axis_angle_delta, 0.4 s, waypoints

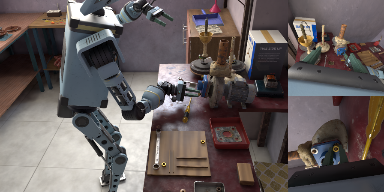R 564 -145 835, 91 -38 -15, -18 -4 -98, 18. L 491 167 1180, 64 -67 -39, -72 -69 0, 90. Base. Camera -49 -1456 1773, 18 82 -55, 97 -25 -6

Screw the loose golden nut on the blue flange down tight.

right position: -0.1 -0.1 -0.1; rotation: 0.92 -0.33 -0.21 5.0; gripper: 3.3
left position: 0.0 0.0 0.0; rotation: -0.30 -0.03 0.95 0.3
base: 0.0 0.0 0.0
